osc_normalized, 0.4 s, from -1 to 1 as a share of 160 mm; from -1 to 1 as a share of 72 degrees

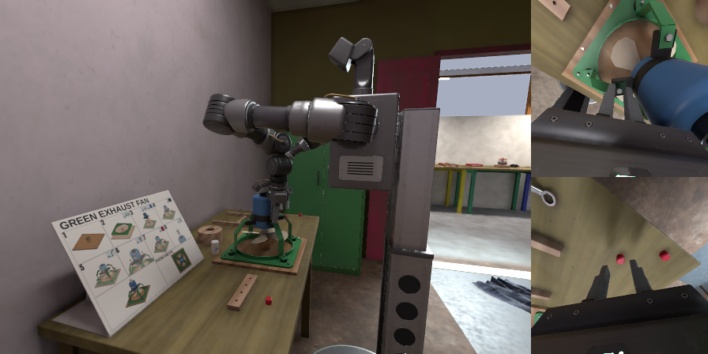R 454 -487 62, -16 14 -98, -65 -76 0, 36. L 343 54 163, 12 -11 -99, 54 -83 15, 16. Base. Camera 51 950 459, 34 -93 -14, -94 -34 0

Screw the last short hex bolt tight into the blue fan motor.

[0.000, 0.000, 0.000, 0.000, 0.000, 0.000, 0.34, 0.001, -0.001, -0.012, -0.074, 0.070, 0.658, 0.70, 0.000, 0.000, 0.000]
